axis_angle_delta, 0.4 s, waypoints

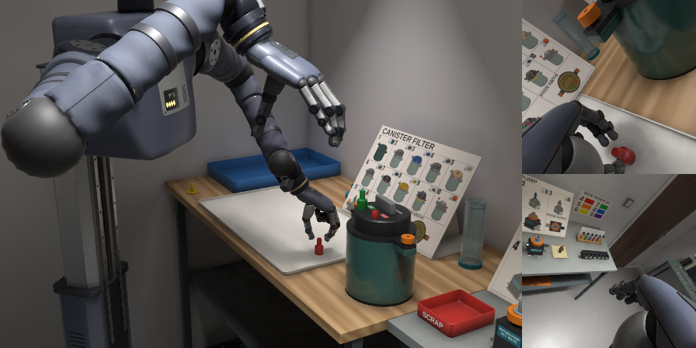R 448 -278 1362, 0 0 -100, 100 0 0, 96, tips 15 -12 123, 21 106 124, 4 106 125, -13 107 122, -28 104 102. L 339 394 908, -1 0 -100, -98 -20 1, 26, tips 15 -26 125, 24 -67 125, 6 -67 125, -10 -40 66, -22 -39 60. Base. Camera 667 -1116 1578, -29 91 -31, 95 31 -1

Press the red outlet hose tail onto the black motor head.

right position: 0.0 0.0 0.0
left position: 0.0 -0.1 -1.5; rotation: -0.37 -0.93 0.00 0.5; gripper: 1.2; thumb: 0.0 -0.7 0.0; index: 0.0 0.7 0.0; middle: 0.0 0.7 0.0; ring: 0.0 0.0 0.0; little: 0.0 0.0 0.0
base: 0.0 0.0 0.0
